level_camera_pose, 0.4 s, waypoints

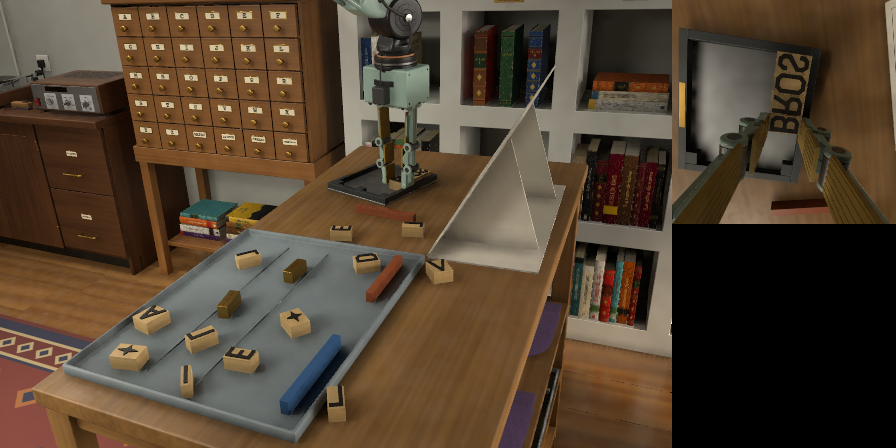R 110 490 1356, 0 100 0, 72 0 -69, 41. Camera 533, -2 41 91, 100 6 0
R527622589500600500572500431041

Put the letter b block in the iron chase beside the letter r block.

R528622589500600500572500431056
